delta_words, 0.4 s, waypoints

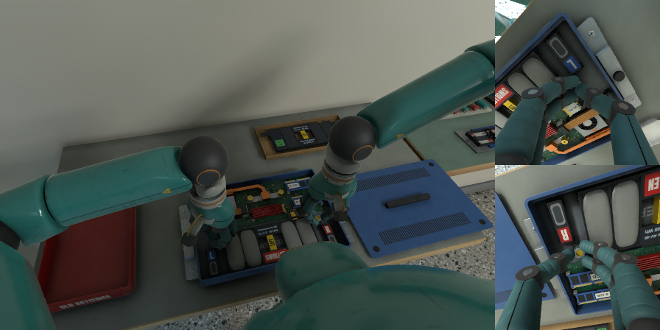R 170 550 331, -1 100 0, -100 -1 -4, 5, tips 0 -12 145, 12 11 147, -12 10 147. L -59 545 276, 0 100 0, -90 0 44, 0, tips 0 6 144, 12 -6 146, -12 -7 146. Base. Camera 592, 1 76 65, 100 -2 0

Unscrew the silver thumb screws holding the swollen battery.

R right 0 open 4t500498500i500503500m500502500 L away 1 tipaway 0 open 16t500512501i500489501m500490500
